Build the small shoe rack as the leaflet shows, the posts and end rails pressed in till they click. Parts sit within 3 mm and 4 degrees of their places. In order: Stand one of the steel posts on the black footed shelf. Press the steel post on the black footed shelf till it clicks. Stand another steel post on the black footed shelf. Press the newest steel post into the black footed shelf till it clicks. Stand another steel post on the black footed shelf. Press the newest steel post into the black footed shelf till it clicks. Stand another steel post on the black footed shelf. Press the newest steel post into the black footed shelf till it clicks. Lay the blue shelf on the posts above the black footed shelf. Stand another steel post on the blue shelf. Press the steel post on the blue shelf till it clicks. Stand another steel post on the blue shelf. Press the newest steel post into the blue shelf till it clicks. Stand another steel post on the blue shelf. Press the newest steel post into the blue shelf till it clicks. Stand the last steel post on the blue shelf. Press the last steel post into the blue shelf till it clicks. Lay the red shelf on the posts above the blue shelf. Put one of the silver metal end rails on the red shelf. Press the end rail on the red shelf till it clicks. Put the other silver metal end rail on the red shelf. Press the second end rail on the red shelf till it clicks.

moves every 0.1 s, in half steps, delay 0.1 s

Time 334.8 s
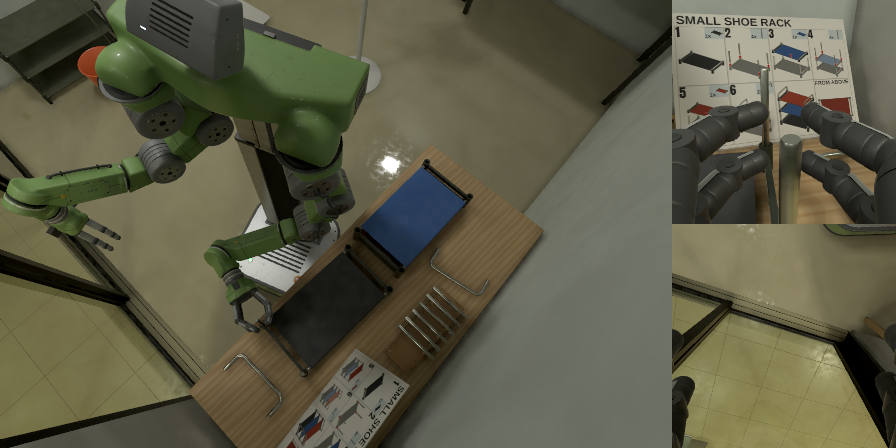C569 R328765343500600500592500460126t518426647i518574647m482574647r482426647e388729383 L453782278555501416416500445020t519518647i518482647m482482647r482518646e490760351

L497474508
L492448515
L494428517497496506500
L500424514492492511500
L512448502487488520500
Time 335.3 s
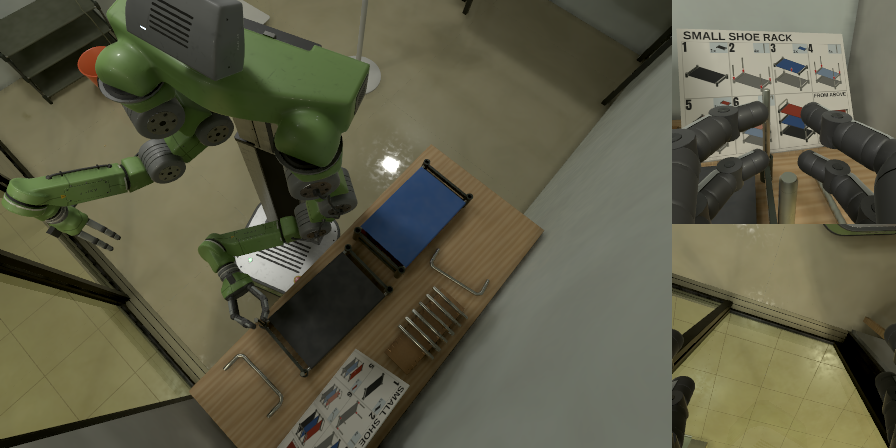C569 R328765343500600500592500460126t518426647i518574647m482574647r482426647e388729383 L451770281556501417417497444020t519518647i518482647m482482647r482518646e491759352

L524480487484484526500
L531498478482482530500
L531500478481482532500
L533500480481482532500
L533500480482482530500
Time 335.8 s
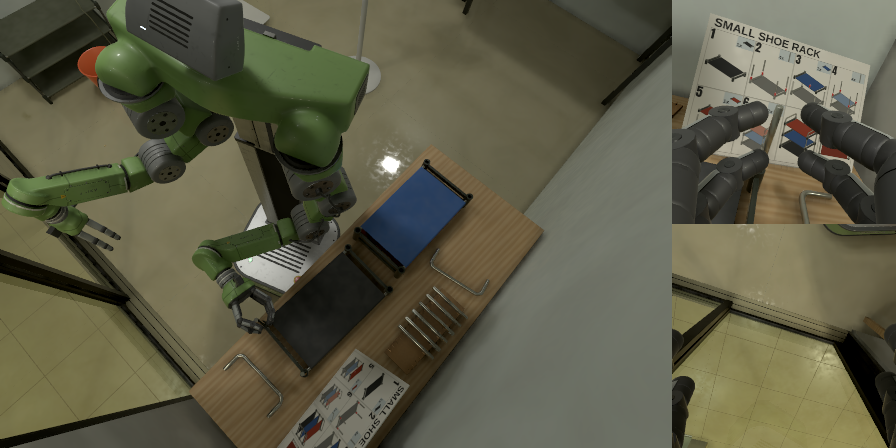C569 R328765343500600500592500460126t518426647i518574647m482574647r482426647e388729383 L457766278566504425428472436020t519518647i518482647m482482647r482518646e489759351

L533500480480482530500
L533500482480482530500
L534500487480482528500
L534500489480482528500
L534500489478482527500
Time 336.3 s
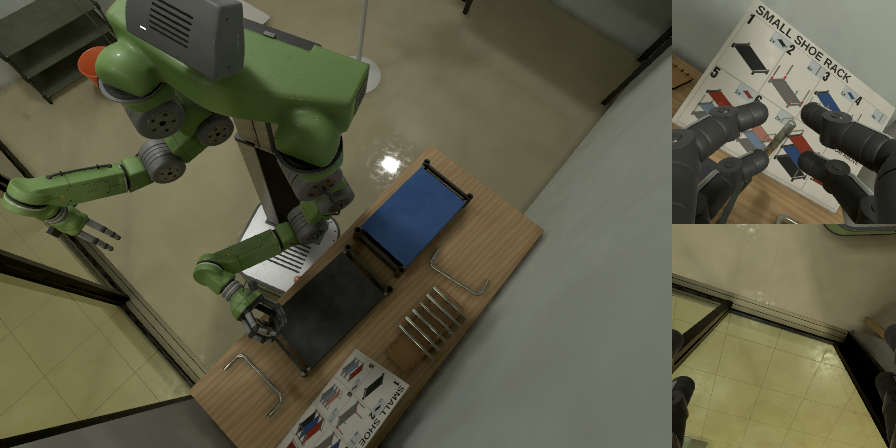C569 R328765343500600500592500460126t518426647i518574647m482574647r482426647e388729383 L467767273576511436453442434020t519518647i518482647m482482647r482518646e487759350

L534498489476480527500
L534500491476480525500
L533500492476480525500
L535500495476482525500
L535500495477480523500
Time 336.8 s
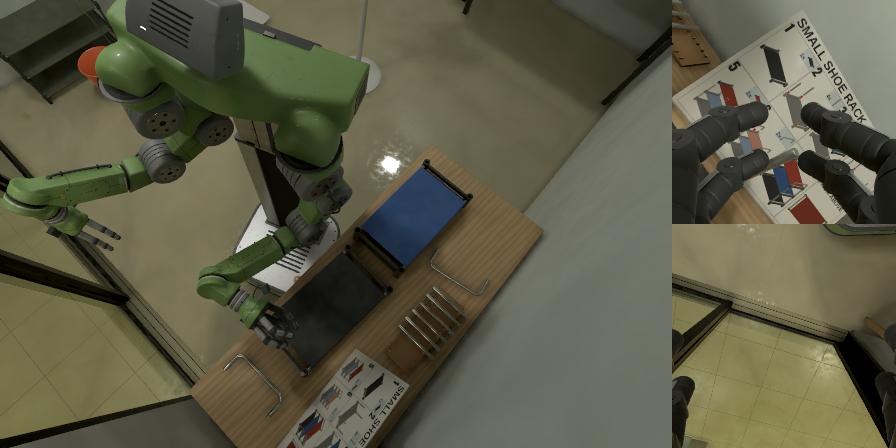C569 R328765343500600500592500460126t518426647i518574647m482574647r482426647e388729383 L475767270582517446478422442020t519518647i518482647m482482647r482518646e486759348

L535502497477480523500
L535502497475480523500
L536502499475480523500
L536500499475478521500
L536502501475478521500
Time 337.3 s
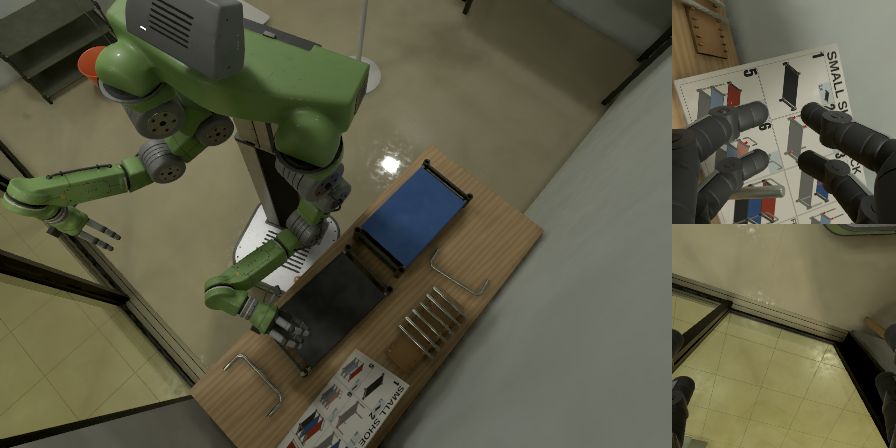C569 R328765343500600500592500460126t518426647i518574647m482574647r482426647e388729383 L485768269587525458508408462020t519518647i518482647m482482647r482518646e486759348

L534502501475478521500
L536502503475478521500
L536502503473478519500
L536504505473478519500
L536504505473478519500
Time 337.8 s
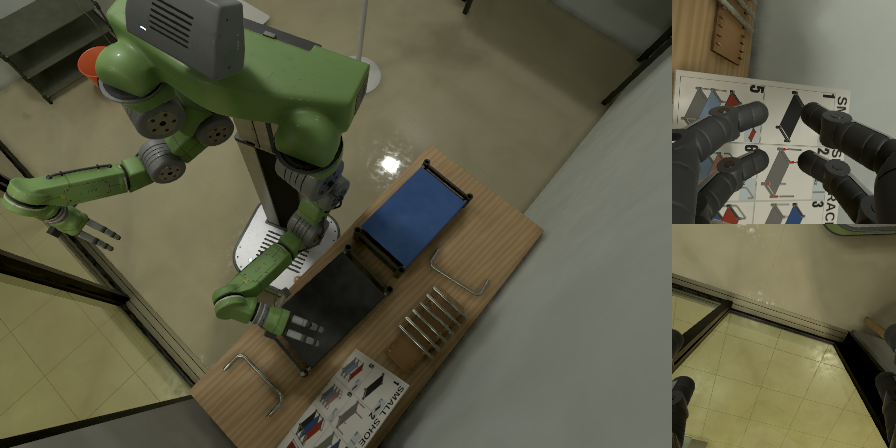C569 R328765343500600500592500460126t518426647i518574647m482574647r482426647e388729383 L494769270590532469530405488020t519518647i518482647m482482647r482518646e487759347

L538502505473476519500
L537502507473476517500
L537502507473476517500
L537504509473476517500
L537506509473476517500
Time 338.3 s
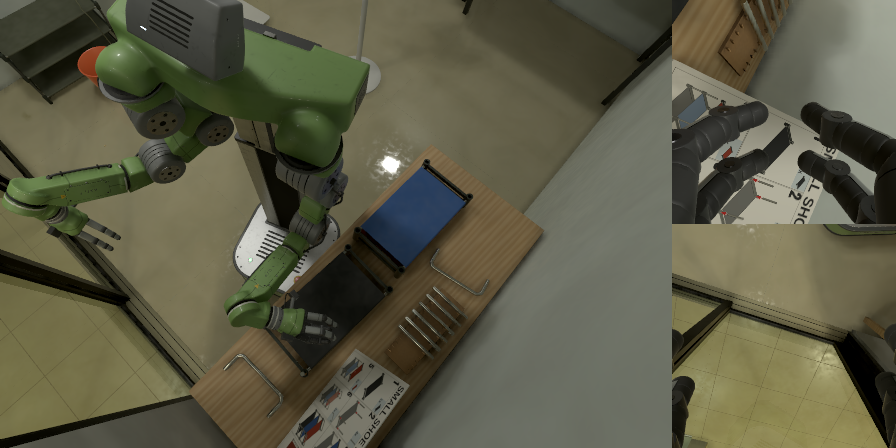C569 R328765343500600500592500460126t518426647i518574647m482574647r482426647e388729383 L502770271590539479543411516020t519518647i518482647m482482647r482518646e488759348

L535504509474476515500
L535504509474476515500
L535506509474474515500
L535506507474474515500
L535506507474474515500
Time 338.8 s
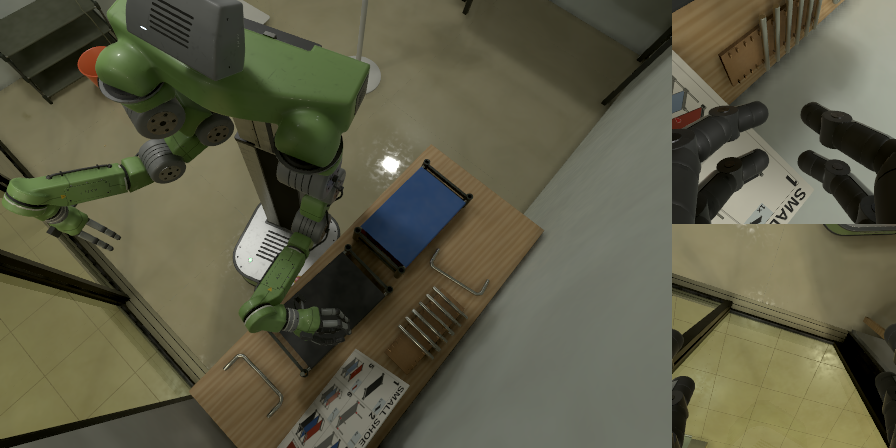C569 R328765343500600500592500460126t518426647i518574647m482574647r482426647e388729383 L512772274587548489547427549020t519518647i518482647m482482647r482518646e490759349

L535506509474474515500
L535506511476474513500
L535508509476474513500
L535508509474472513500
L535508509474472511500
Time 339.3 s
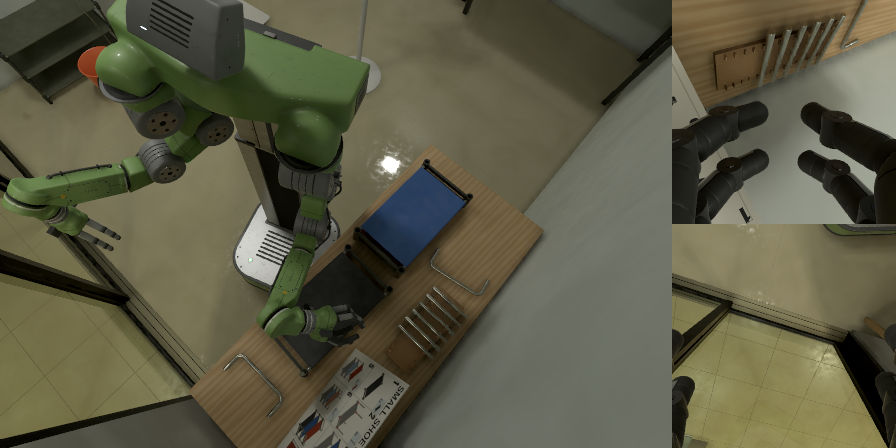C569 R328764343500600500592500460126t518426647i518574647m482574647r482426647e388729383 L520774276582556497541444572020t519518647i518482647m482482647r482518646e490759349

L533508509476472511500
L533508509476472511500
L531508508476474511500
L520504505485482506500
L508500503
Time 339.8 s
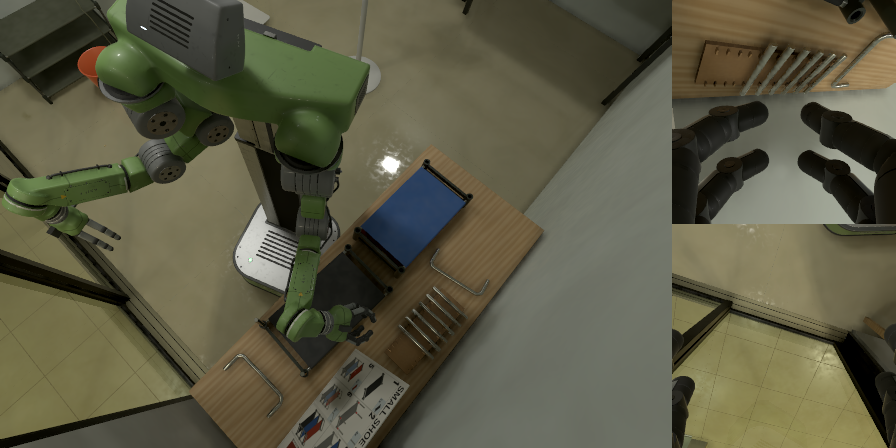C569 R328765343500600500592500460126t518426647i518574647m482574647r482426647e388729383 L530777278576565504523468592020t519518647i518482647m482482647r482518646e491758349

hold
hold
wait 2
L514504504489488505500
L525508506481476509500
L533510507476470511500
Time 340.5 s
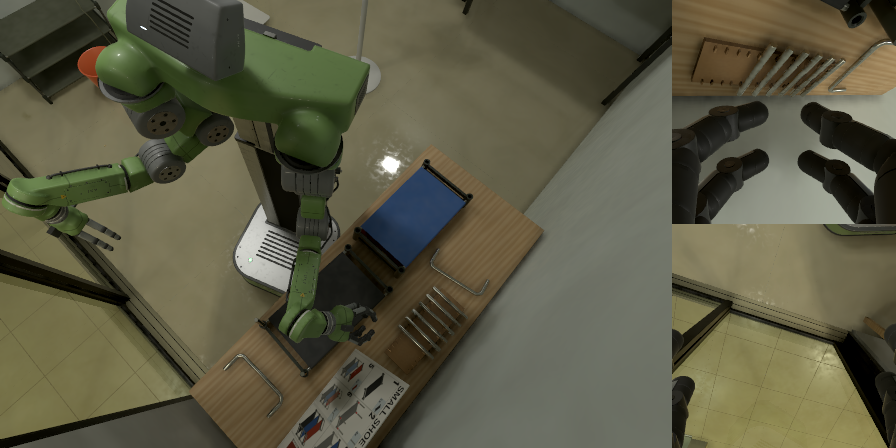C569 R328765343500600500592500460126t518426647i518574647m482574647r482426647e388729383 L531777278575566505519471594020t519518647i518482647m482482647r482518646e491758348

L531510506476470511500
L531510506477468509500
L530510504479468509500
L530512504479468509500
L530512504479470509500
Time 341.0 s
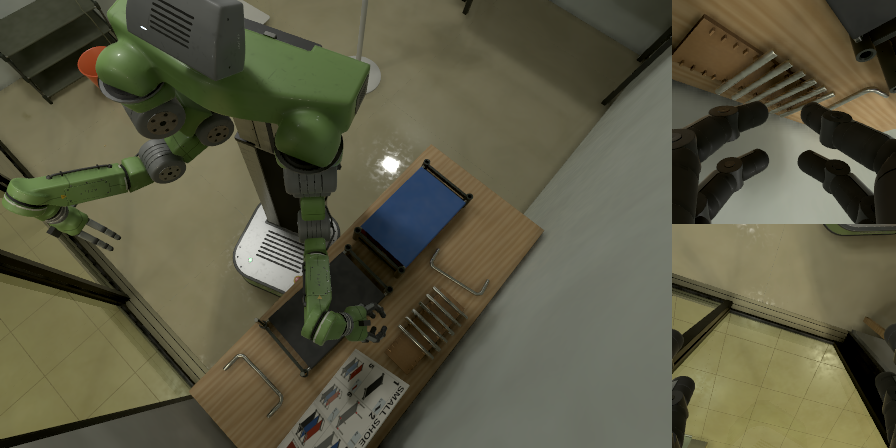C569 R328765343500600500592500460126t518426647i518574647m482574647r482426647e388729383 L538781280566574511493492599020t519518647i518482647m482482647r482518646e492758346

L528512502479468509500
L528512502481468507500
L528512502481468507500
L526514502481468507500
L526512500481466507500
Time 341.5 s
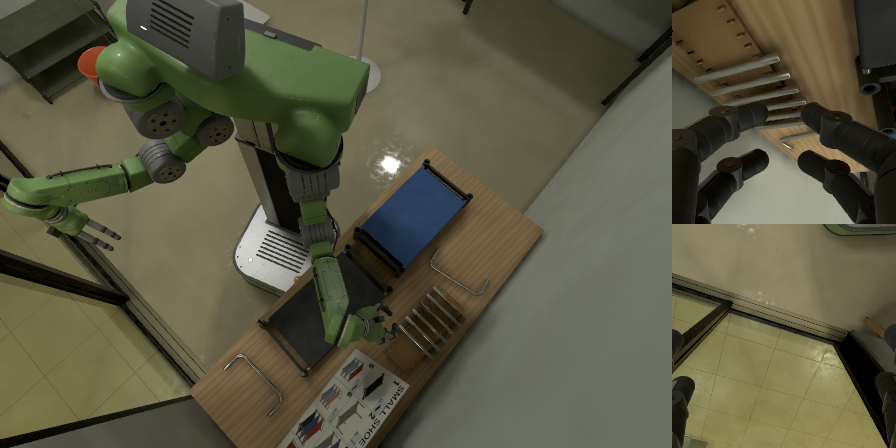C569 R328765343500600500592500460126t518426647i518574647m482574647r482426647e388729383 L546784280557581514465508593020t519518647i518482647m482482647r482518646e493757342

L524514499481466507500
L524514499481466507500
L524514499483466508500e514502484
L525514497483466508500
L523514497483466508500
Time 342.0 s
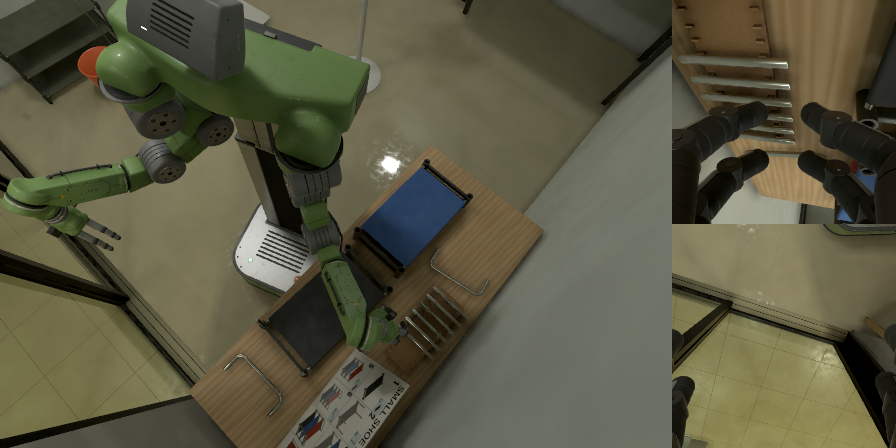C569 R328764343500600500592500460126t518426647i518574647m482574647r482426647e388729383 L552788279546587516437519575020t519518647i518482647m482482647r482518646e496756338

L523514495485464506500
L523516495485464506500
L521516495485464506500
L521516495485464506500
L521514493487464506500
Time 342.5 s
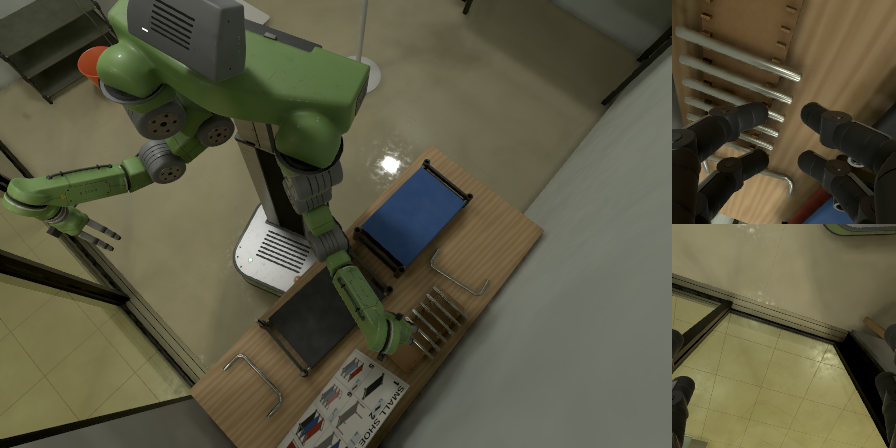C569 R328764343500600500592500460126t518426647i518574647m482574647r482426647e388729383 L557793278535592517415523547020t519518647i518482647m482482647r482518646e501755333

L521516493487464506500
L519516493487464506500
L519516495487464506500
L519516493487464506500
L519518493487464506500
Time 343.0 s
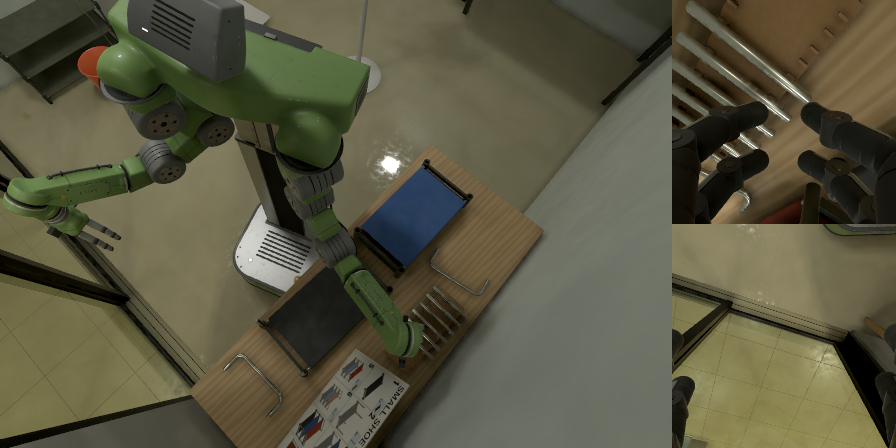C569 R328764343500600500592500460126t518426647i518574647m482574647r482426647e388729383 L562797276525595516404522518020t519518647i518482647m482482647r482518646e506752329

L519516493487464506500
L519516493487462506500
L517516490489462507500
L517516492489464505500
L517516492489464505500
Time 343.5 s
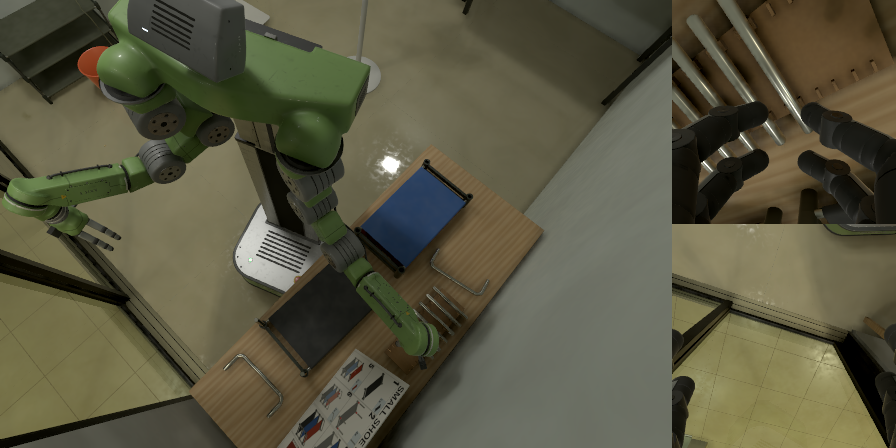C569 R328764343500600500592500460126t518426647i518574647m482574647r482426647e388729383 L567803273513598512404515479020t519518647i518482647m482482647r482518646e512750325

L517516492489462507500
L517518490489462507500
L517516490489464507500
L517516492489464507500
L515516492491466505500
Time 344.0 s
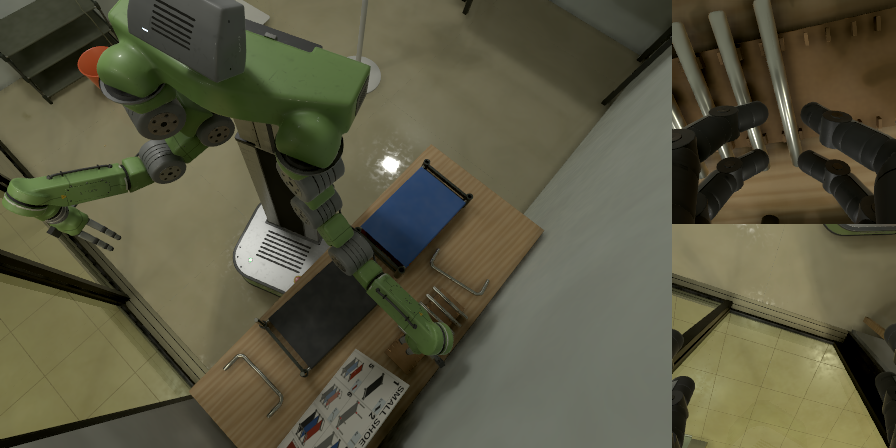C569 R328764343500600500592500460126t518426647i518574647m482574647r482426647e388729383 L572808270504600506416507447020t519518647i518482647m482482647r482518646e517748323

L511512493494474503500
L506506497494484503500
L504502501496492501500
hold
hold
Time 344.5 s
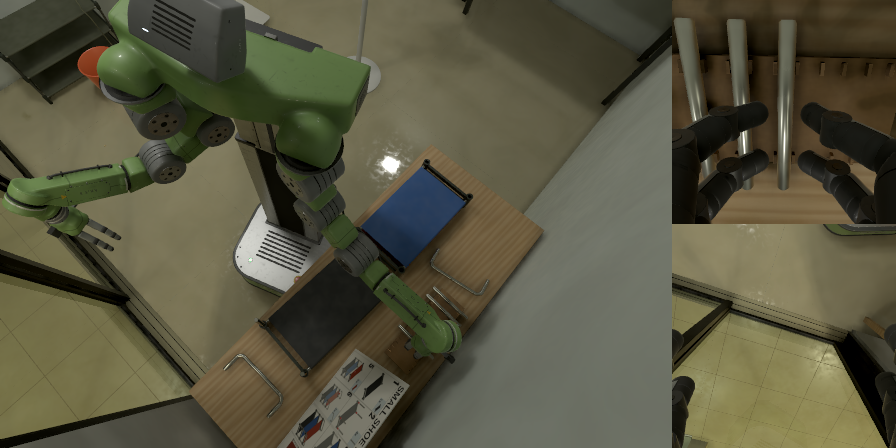C569 R328764343500600500592500460126t518426647i518574647m482574647r482426647e388729383 L574811268500600501428500430020t519518647i518482647m482482647r482518646e520747322

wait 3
L497496504
hold
L498498502
hold
hold
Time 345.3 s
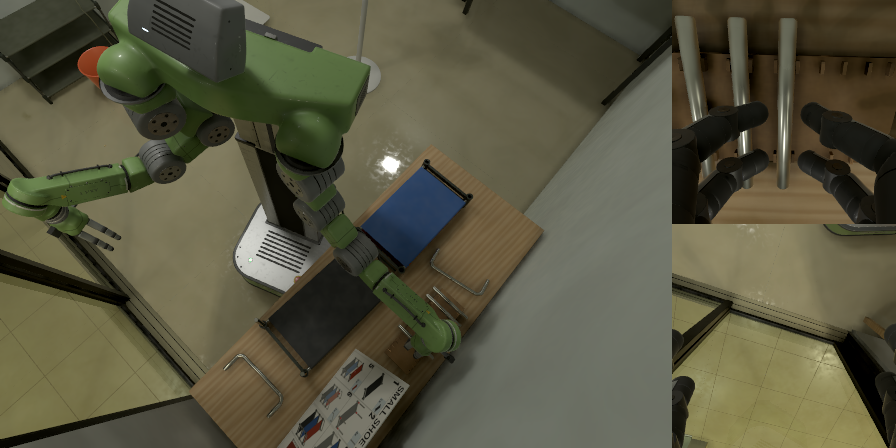C569 R328764343500600500592500460126t518426647i518574647m482574647r482426647e388729383 L574811268500600501428500430020t519518647i518482647m482482647r482518646e520747322

L500512502e500492500
L498526502
L500530502
L500528502
L500524502
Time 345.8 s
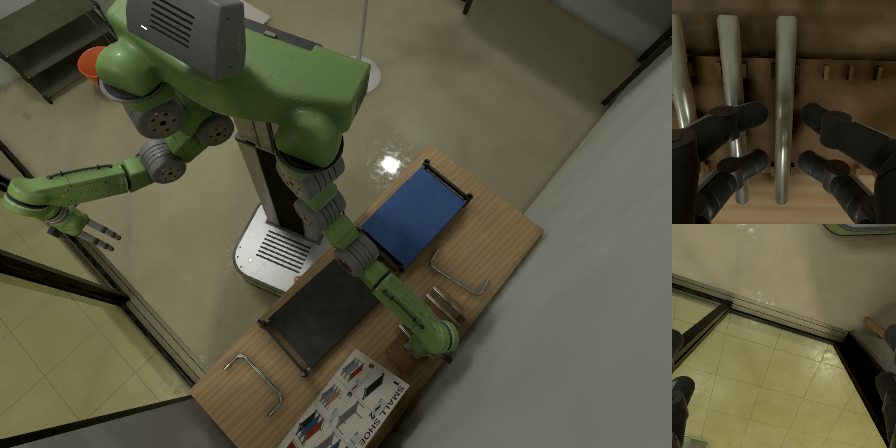C569 R328764343500600500592500460126t518426647i518574647m482574647r482426647e388729383 L574816268500600501428500430020t519518647i518482647m482482647r482518646e520746322

L499522504
L499512504
hold
L499510504t500495500i500504500m500504500r500496500
hold
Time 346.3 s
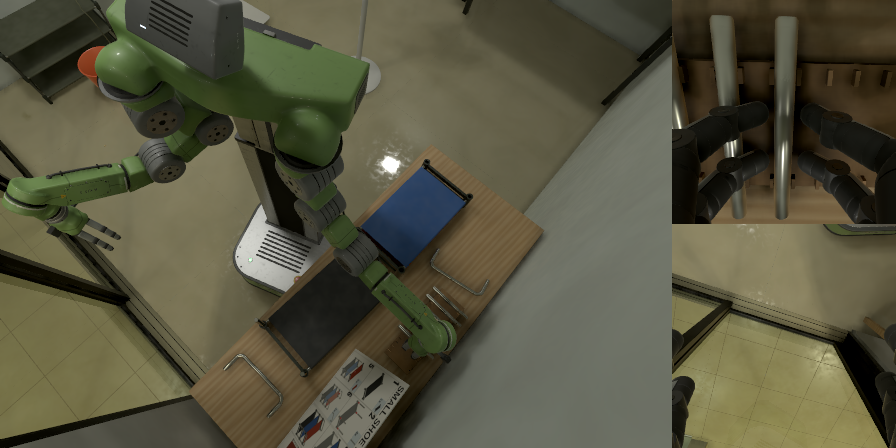C569 R328765343500600500592500460126t518426647i518574647m482574647r482426647e388729383 L574819268500600500428500430020t518518647i518482646m482482646r482518646e520747322

Li500505500m500504500
Lt500495500i500505500m500505500r500496500
Lt500495500i500504500r500496500
Lt500495500i500501500m500504500
Lt500497499i500504499m500504499r500497499
Lt500490495i500514494m500514494r500487494
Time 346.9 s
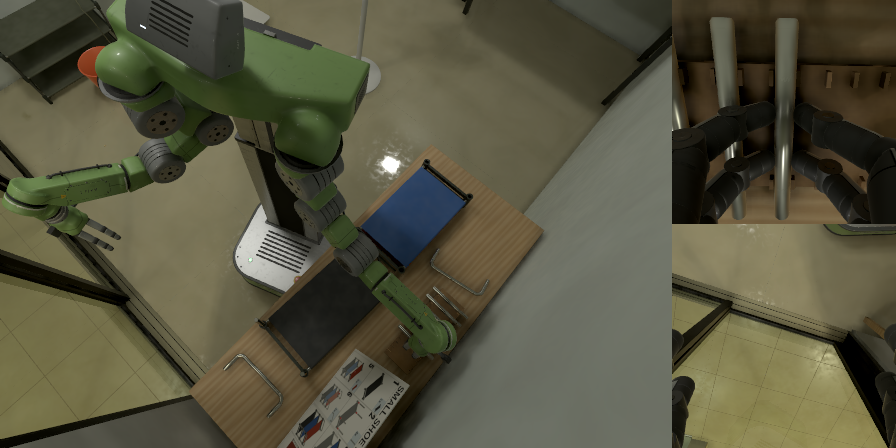C569 R328765343500600500592500460126t518426647i518574647m482574647r482426647e388729383 L574818267501600500428500430010t518513647i518487647m482487647r482513647e520747322

Lt500484492i500524488m500523488r500478489
Lt500482491i500526486m500525487r500476487
L497500506i500525487r500477488
L497486506
L500468502
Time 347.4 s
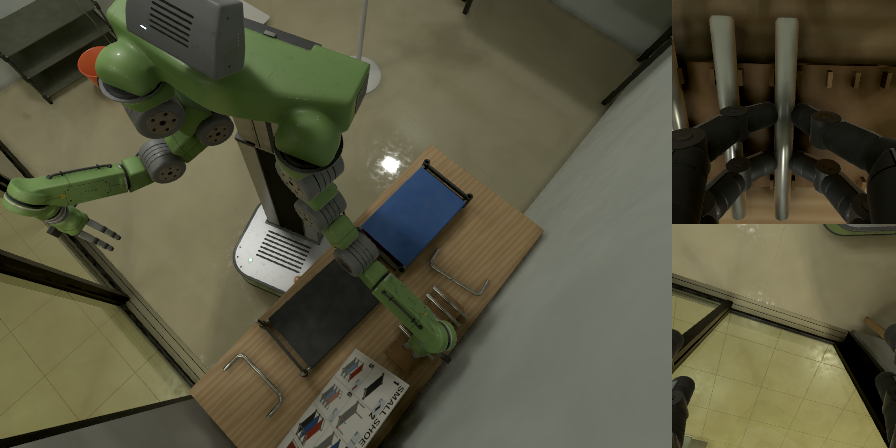C569 R328765343500600500592500460126t518426647i518574647m482574647r482426647e388729383 L574819268500600500428500430006t518511646i518489646m482489645r482511645e520747322

L500450500
L498450502
L499458504
L499474504
L500488502
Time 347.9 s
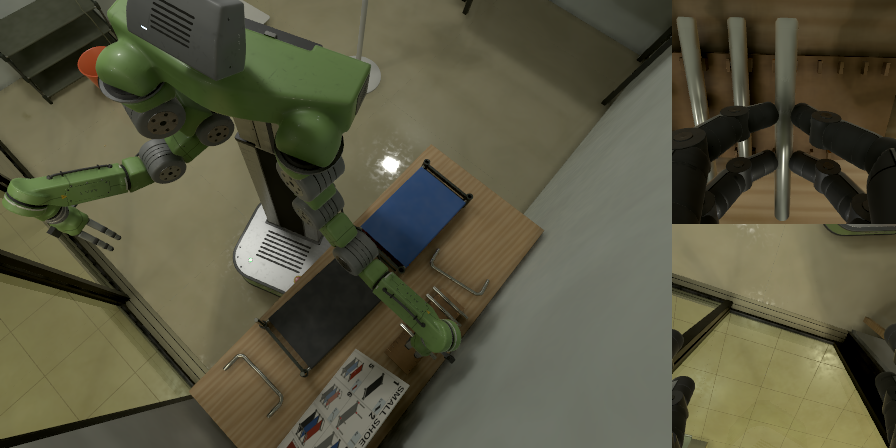C569 R328764343500600500592500460126t518426647i518574647m482574647r482426647e388728383 L574809268500600500428501430006t518511646i518489646m482489645r482511645e520745323

hold
hold
B497502504
B487507516
B472513532
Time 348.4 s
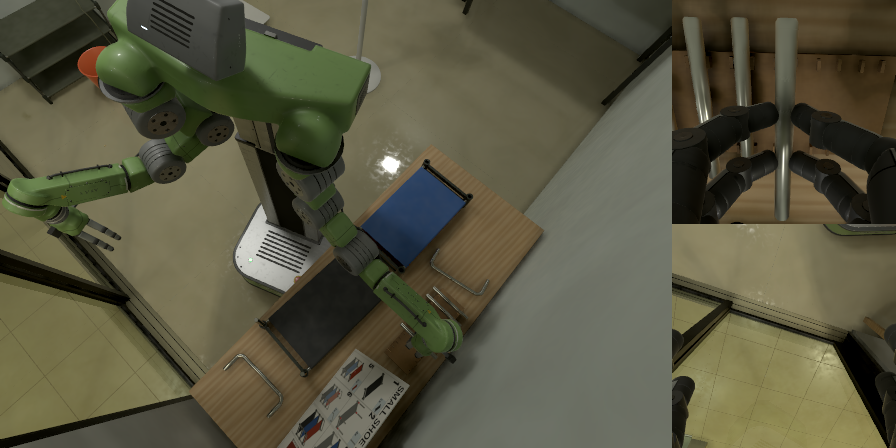C569 R329765343500600500592500461126t518426647i518574647m482574647r482426647e389728383 L574808268500600501429501430006t518511646i518489646m482489645r482511645e520745323

B459519546
B451522555
B447524559
B450522556
B458519548
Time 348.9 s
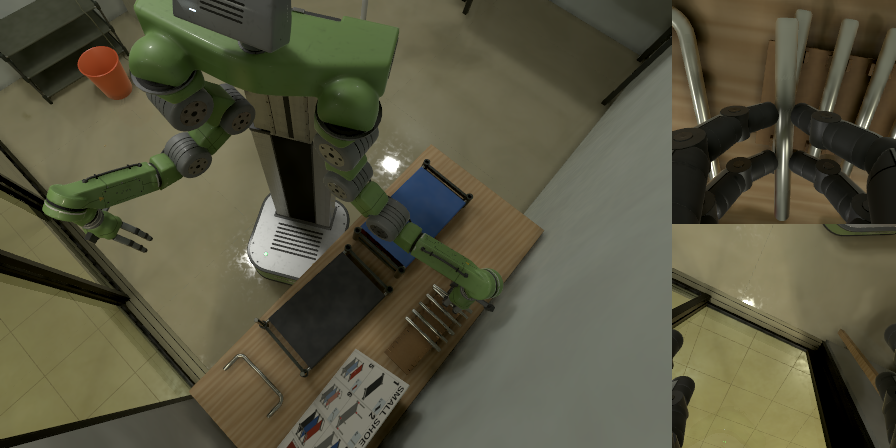C569 R351764339500600500597500474126t518426647i518574647m482574647r482426647e407728389 L605808301500600501439500420006t518511646i518489646m482489645r482511645e547745351

B471513534
B486507518
hold
hold
hold
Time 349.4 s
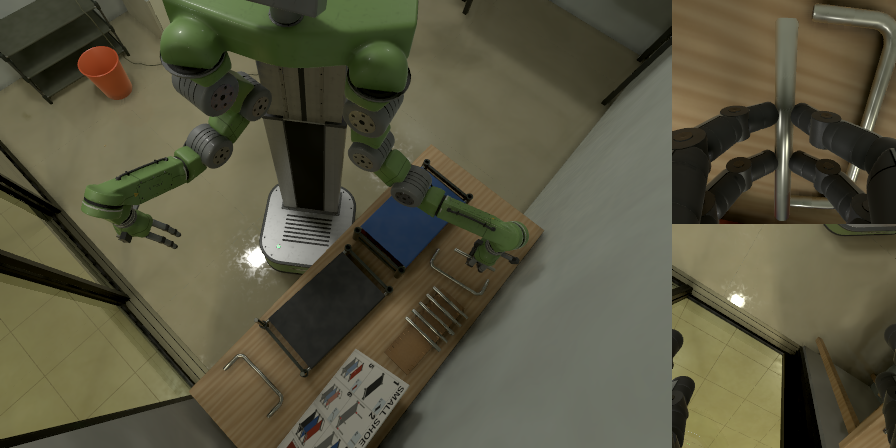C569 R371764339500600500599500487126t518426647i518574647m482574647r482426647e418729393 L628807333500600500450500413006t518511646i518489646m482489645r482511645e561745371

hold
hold
hold
hold
hold
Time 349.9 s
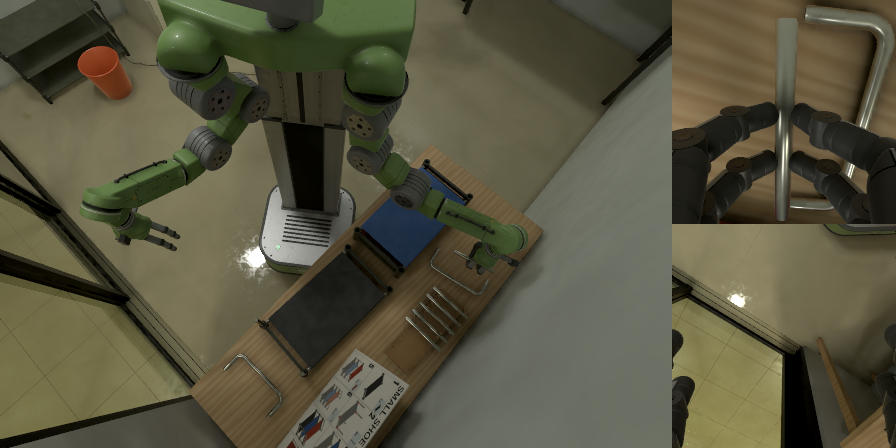C569 R371764339500600500599500487126t518426647i518574647m482574647r482426647e418728393 L628808333500600500450500413006t518511646i518489646m482489645r482511645e561745370

hold
hold
L496496501502508500500
L492494499506518501500
L488492496508526501500
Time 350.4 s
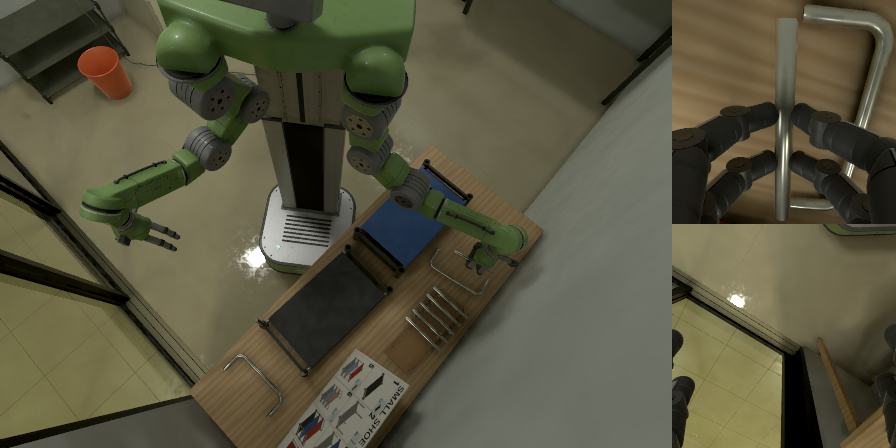C569 R371765338500600500599500487126t518426647i518574647m482574647r482426647e418729393 L628807332500600501448501414006t518511646i518489646m482489645r482511645e561745370

L485490494510532501500
L483490494512536502500
L483490494512538502500
L485490494512538502500
L485490494512538502500
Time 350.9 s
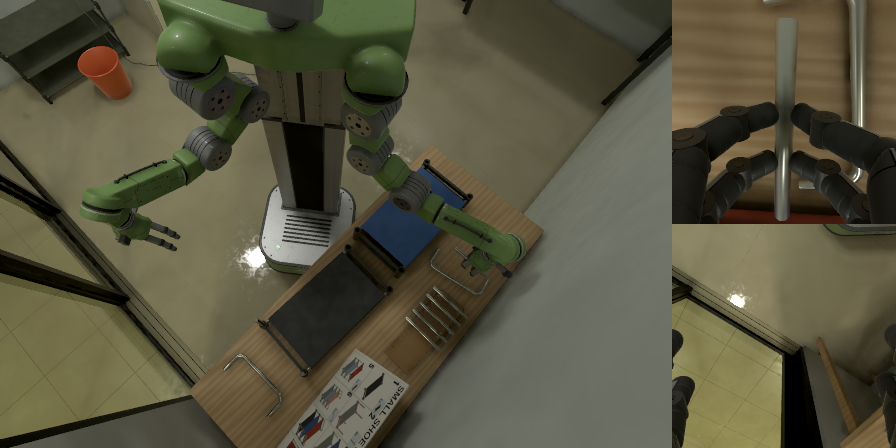C569 R371764338500600500599500487126t518426647i518574647m482574647r482426647e418729393 L624806331500599511426507433006t518511646i518489646m482489645r482511645e560744367

L483490494512536504500
L483490494512536504500
L483490494514536502500
L483490494514538502500
L482490496514538504500
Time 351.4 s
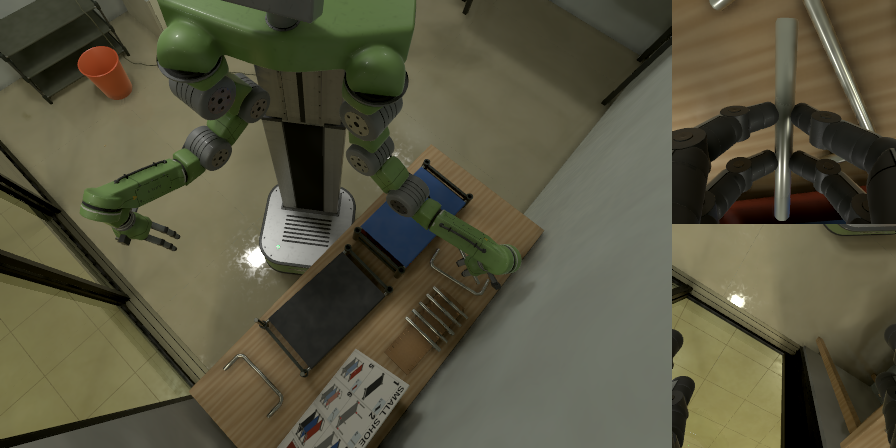C569 R371764338500600500599500487126t518426647i518574647m482574647r482426647e418729393 L620803329504598521408512463006t518511646i518489646m482489645r482511645e558744364

L482490496512536504500
L483490494512536504500
L483492494514536504500
L483490494514536504500
L482490496514536504500
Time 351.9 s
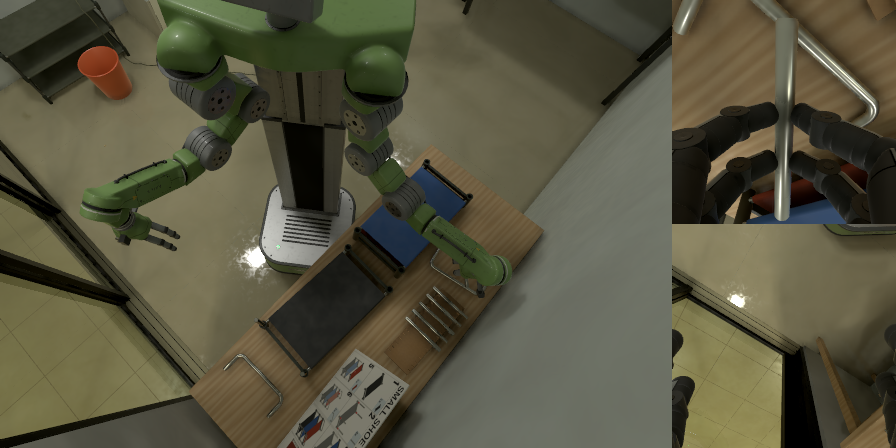C569 R371764338500600500599500487126t518426647i518574647m482574647r482426647e418729393 L616801327509595530401511494006t518511646i518489646m482489645r482511645e555744362

L483490494514536504500
L483492494513536506500
L482492496515536506500
L482492496515536506500e487510494
Re500500500 L482492496515534506500e487512494
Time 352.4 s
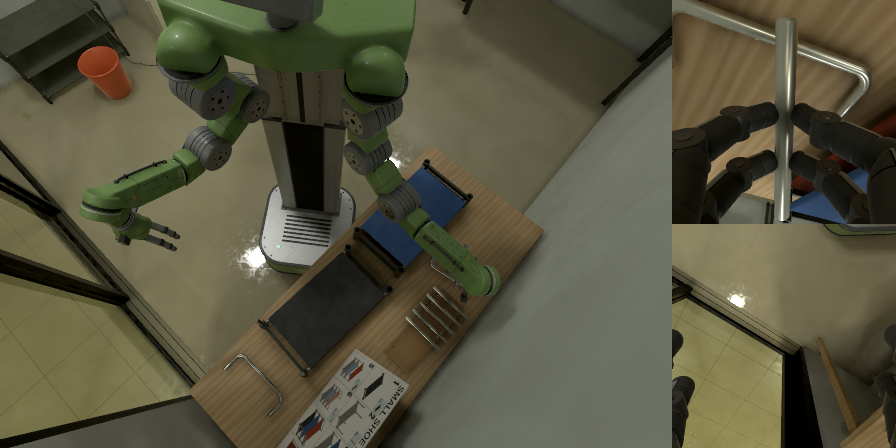C569 R371764338500600500599500487126t518426647i518574647m482574647r482426647e418729393 L612799325516591537404506528006t518511646i518489646m482489645r482511645e551745360

L482492496515534506500
L483490494517534506500
L483492494517534506500
L483492494517534506500
L482492496517534506500
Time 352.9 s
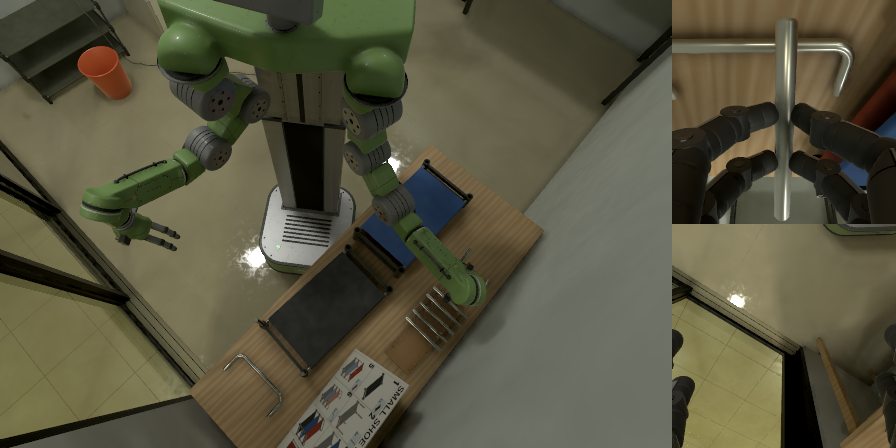C569 R371764338500600500599500487126t518426647i518574647m482574647r482426647e418728393 L608797323525586545420493559006t518511646i518489646m482489645r482511645e548747359

L482492496517534506500
L482492496517534506500
L480492495519532509500
L480492495519532509500
L482494496519532507500
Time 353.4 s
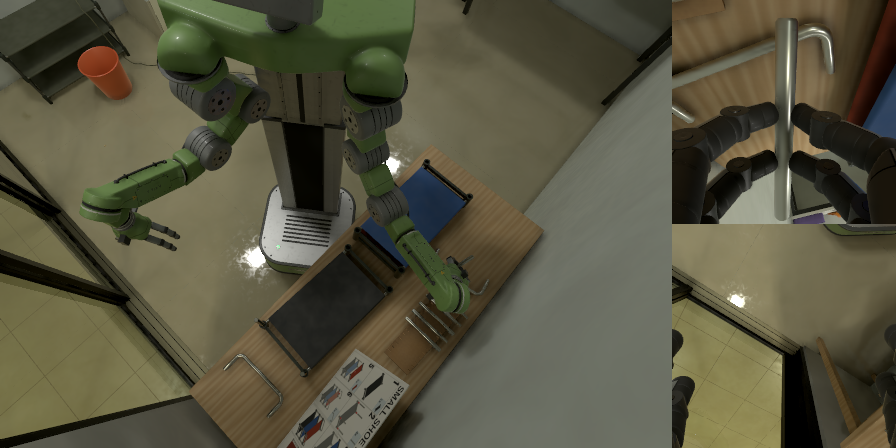C569 R371764338500600500599500487126t518426647i518574647m482574647r482426647e418728393 L603795322534580549442477578006t518511646i518489646m482489645r482511645e544748358

L482494498521532507500
L482494498521532507500
L480494495521532509500
L480494495521532507500
L482492496521532507500
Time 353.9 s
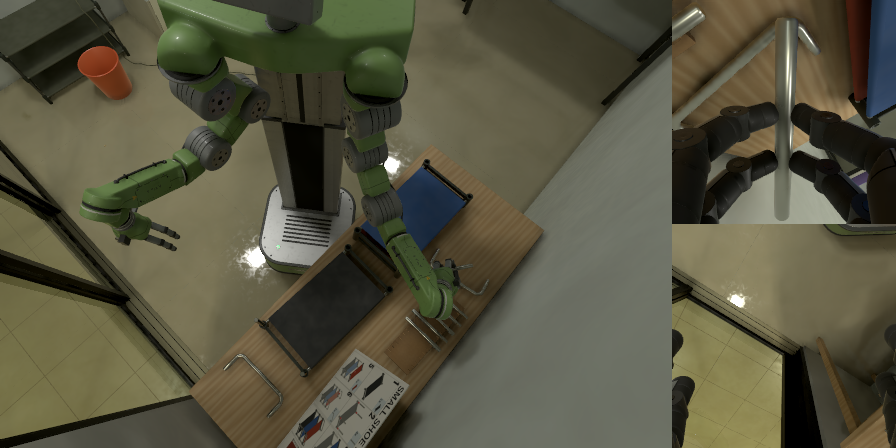C569 R371764338500600500599500487126t518426647i518574647m482574647r482426647e418728393 L599793321544573552469458585006t518511646i518489646m482489645r482511645e540750358

L482494498521530507500
L482494498523530507500
L480494497523530507500
L480494495523530507500
L480494495523530507500
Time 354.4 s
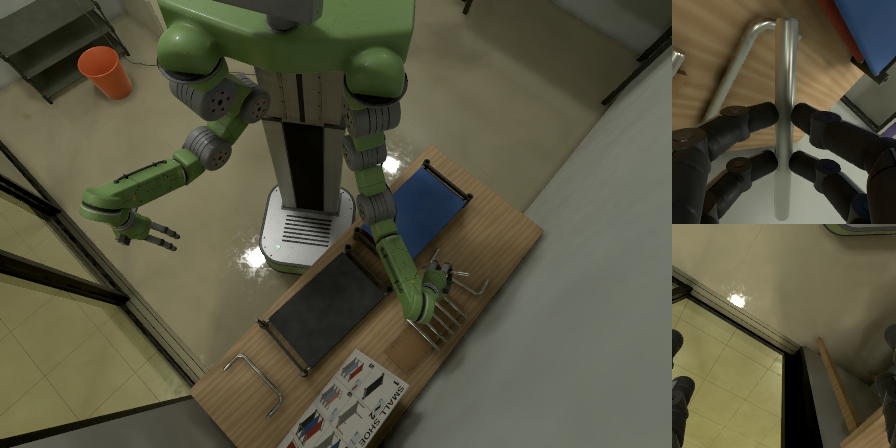C569 R371764338500600500599500487126t518426647i518574647m482574647r482426647e418728393 L594792319554566552497440580006t518511646i518489646m482489645r482511645e536751360

L480494497525530508500
L480496497525528508500
L482496498525528506500
L480496497525528506500
L482496498525526506500
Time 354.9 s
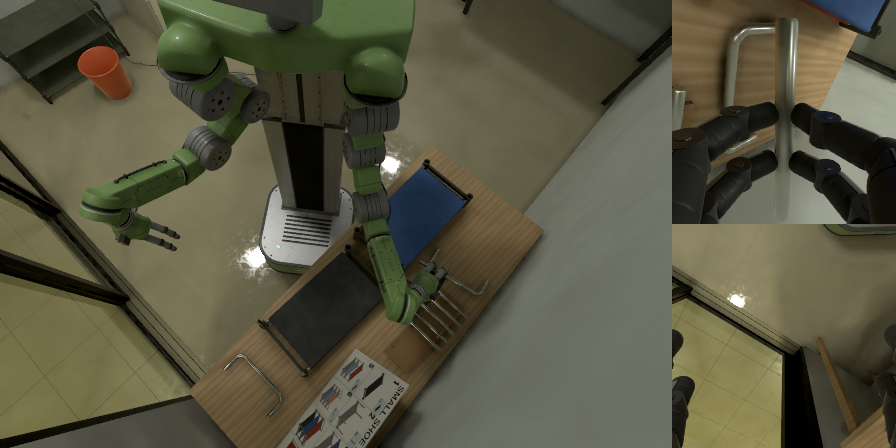C569 R371764338500600500599500487126t518426647i518574647m482574647r482426647e418728393 L590790318563559551518425564006t518511646i518489646m482489645r482511645e532753361

L488496498516516504500
hold
hold
L502498502500500500500
hold
hold
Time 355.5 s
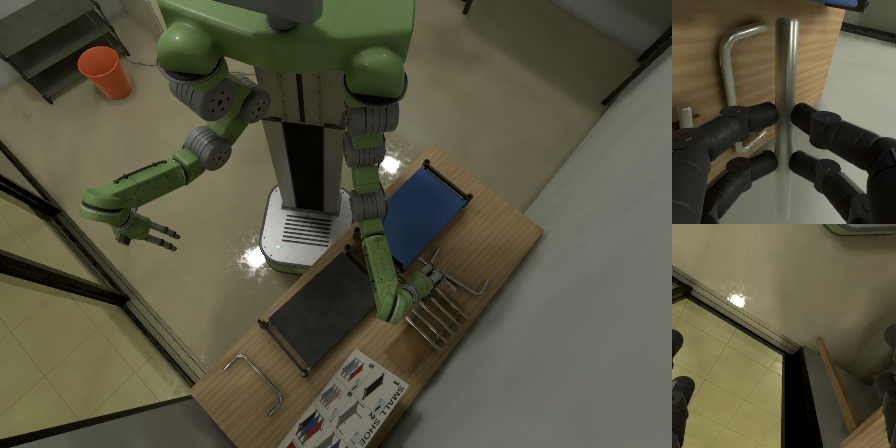C569 R371764338500600500599500487126t518426647i518574647m482574647r482426647e418728393 L587790317569554549530418549006t518511646i518489646m482489645r482511645e530754362

L500500502
hold
hold
L502500502
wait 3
L492498501510512501500e495490503
L484496498522522505500e489492509
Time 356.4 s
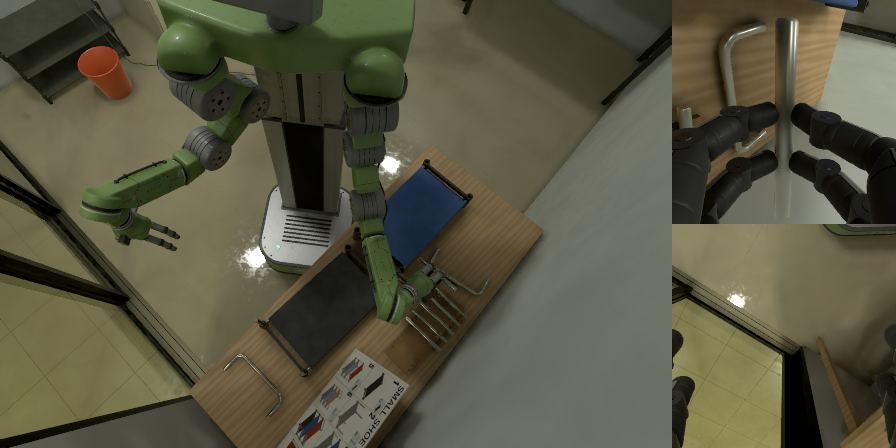C569 R371765338500600500599500487126t518426647i518574647m482574647r482426647e418728393 L587790317569554548530418548006t518511646i518489646m482489645r482511645e530754362

L478496499527528506500e488500511
L478498499527528506500e488508513
L478496497528526504500e488506511
L480496497530526504500e489506509
L480496499530526504500e490506513
